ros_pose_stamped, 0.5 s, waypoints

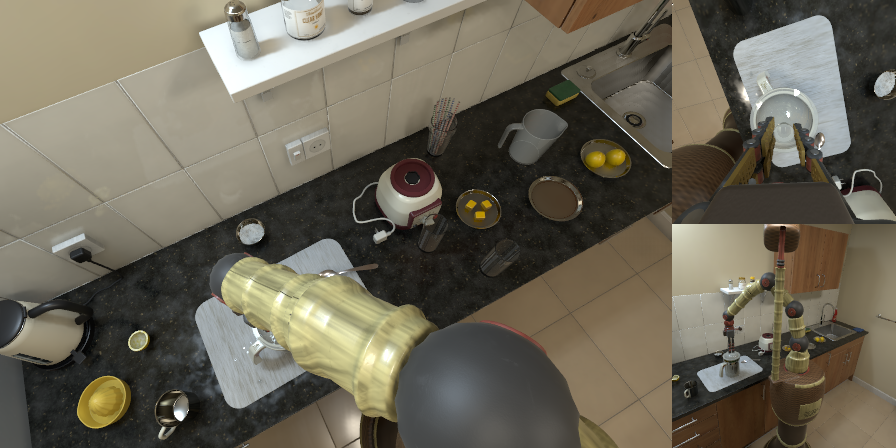R 425 375 240, 0 0 -100, 100 3 0, 29. Base. Camera 226 237 1062, 42 -5 -90, -23 -97 -5
pose: {position: {x: 0.4253, y: 0.3751, z: 0.2405}, orientation: {x: -0.697, y: -0.717, z: 0.002, w: 0.001}}
gripper: {position: 0.0291}
base: {forward: 0.0000, left: 0.0000, turn_left: 0.000}

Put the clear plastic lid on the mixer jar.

pose: {position: {x: 0.4254, y: 0.3750, z: 0.2306}, orientation: {x: -0.697, y: -0.717, z: 0.000, w: 0.001}}
gripper: {position: 0.0000}
base: {forward: 0.0001, left: 0.0001, turn_left: 0.000}
